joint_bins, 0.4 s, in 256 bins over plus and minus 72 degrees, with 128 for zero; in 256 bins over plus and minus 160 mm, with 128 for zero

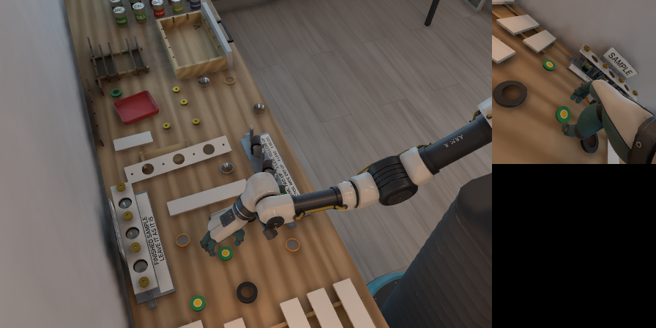R joints 42 7 52 9 -56 -5, 663 -299 49, 2 0 -100, 100 0 2, 54, tips 15 12 124, 23 81 125, 6 81 125, -10 40 66, -21 39 60. Torso joints 407. Base. Camera 801 240 1158, -21 -56 -80, -94 34 0

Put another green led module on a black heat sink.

129 127 116 129 139 126 103 128 133 128 128 126 128 128 126 128 128 128 127 128 128 128 128 128 128 128
